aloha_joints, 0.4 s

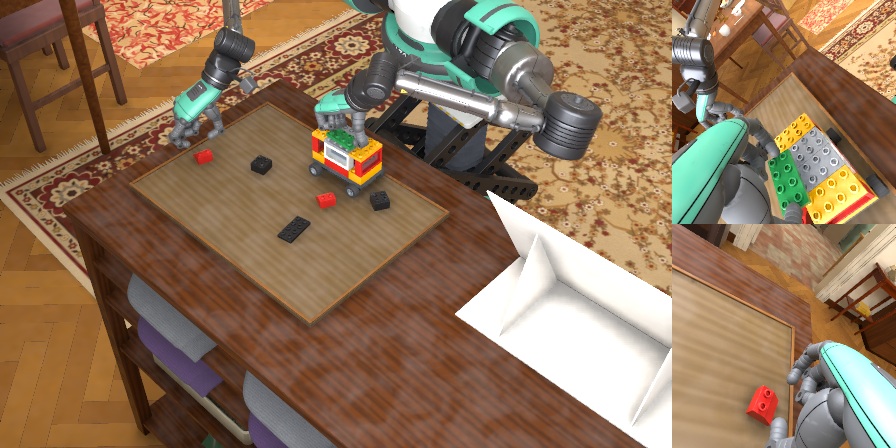R joints 122 31 -104 96 66 -71 77, 631 -65 865, 1 0 -100, 100 -9 1, 23, tips 16 20 107, 16 74 108, 6 43 74, -10 40 66, -21 39 60. L joints 129 74 -94 119 125 -72 -37, 439 179 953, 2 1 -100, -14 99 1, 36, tips 15 -12 111, 15 -82 112, 7 -45 63, -10 -43 56, -22 -42 51. Torso joints 125. Base. Camera 1163 1217 1969, -40 -59 -70, -82 57 -1
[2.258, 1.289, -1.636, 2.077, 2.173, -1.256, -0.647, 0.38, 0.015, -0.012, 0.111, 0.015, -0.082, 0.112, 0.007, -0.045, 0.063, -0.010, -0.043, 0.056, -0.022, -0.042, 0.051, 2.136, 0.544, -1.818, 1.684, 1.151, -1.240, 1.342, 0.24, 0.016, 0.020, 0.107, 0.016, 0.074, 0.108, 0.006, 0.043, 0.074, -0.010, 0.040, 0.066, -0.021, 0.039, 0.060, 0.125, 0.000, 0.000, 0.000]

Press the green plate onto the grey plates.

[2.261, 1.331, -1.632, 2.214, 2.105, -1.181, -0.470, 0.22, 0.015, -0.024, 0.109, 0.016, -0.070, 0.109, 0.007, -0.045, 0.063, -0.010, -0.043, 0.056, -0.021, -0.042, 0.052, 2.136, 0.544, -1.819, 1.685, 1.150, -1.240, 1.343, 0.25, 0.016, 0.020, 0.106, 0.016, 0.074, 0.108, 0.006, 0.043, 0.074, -0.010, 0.040, 0.066, -0.021, 0.039, 0.060, 0.125, 0.000, 0.000, 0.000]
